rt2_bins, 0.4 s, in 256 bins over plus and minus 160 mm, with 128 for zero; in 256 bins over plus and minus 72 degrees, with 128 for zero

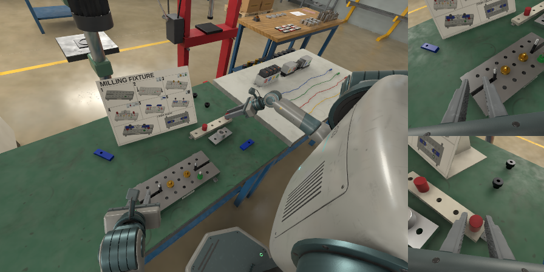R 471 -521 907, 70 13 -70, 18 -98 0, 36. L 480 112 992, 48 -54 -69, -75 -66 0, 28. Camera 220 255 1603, 29 -60 -75, -84 -54 10

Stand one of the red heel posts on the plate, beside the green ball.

0 128 128 127 128 128 128 183 128 128 128 128 128 128 199
